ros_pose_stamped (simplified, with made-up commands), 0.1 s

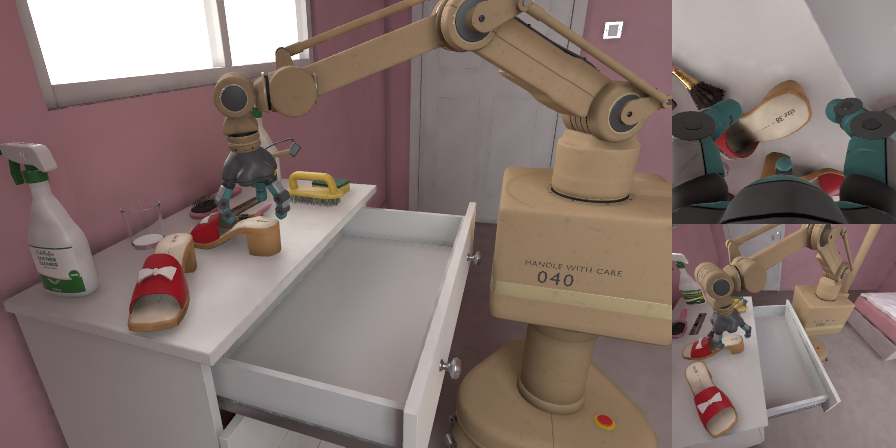R 390 -630 248, -10 0 -99, 92 37 -9, 94, tips 0 -58 120, 50 29 120, -50 29 120. Camera 1072 -171 534, -85 -36 -38, -37 93 -5
pose: {position: {x: 0.3898, y: -0.6300, z: 0.2481}, orientation: {x: -0.559, y: -0.828, z: 0.027, w: 0.045}}
gripper: {position: 0.0944}
thumb: {thumb_x: 0.0000, thumb_y: -0.0578, thumb_z: 0.1195}
index: {index_x: 0.0498, index_y: 0.0287, index_z: 0.1197}
middle: {middle_x: -0.0498, middle_y: 0.0287, middle_z: 0.1197}

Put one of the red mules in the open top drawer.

pose: {position: {x: 0.3882, y: -0.6316, z: 0.2187}, orientation: {x: -0.555, y: -0.830, z: 0.027, w: 0.045}}
gripper: {position: 0.0948}
thumb: {thumb_x: 0.0000, thumb_y: -0.0583, thumb_z: 0.1194}
index: {index_x: 0.0502, index_y: 0.0287, index_z: 0.1197}
middle: {middle_x: -0.0502, middle_y: 0.0287, middle_z: 0.1197}
